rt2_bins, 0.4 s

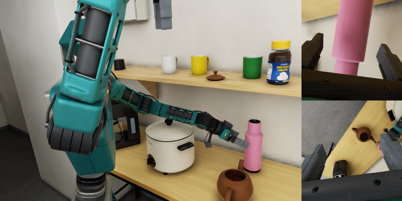R 284 8 1388, 0 0 -100, 0 100 0, 94. L 651 241 851, 84 -4 -55, 4 100 0, 94. Camera 167 -676 1394, 9 95 -31, 99 -12 -8

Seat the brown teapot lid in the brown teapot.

0 128 128 128 128 128 128 0 109 119 162 128 141 126 128
